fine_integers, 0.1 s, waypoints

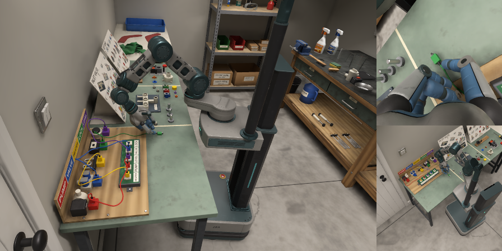R 427 81 39, -56 -14 -82, 79 20 -58, 0, tips 0 21 128, 20 0 158, 0 -19 96, -20 0 157. Base. Camera 292 1101 834, -4 -80 -59, -100 -1 8
42736,8102,3890,-16463,-21183,6757,0,0,2133,12818,1997,0,15765,0,-1875,9557,-1996,0,15744,0,0,0

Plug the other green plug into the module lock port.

41379,7745,2172,-16546,-21214,6711,7,0,2786,12153,1987,0,15768,0,-2345,9864,-1973,0,15736,1,2,-1
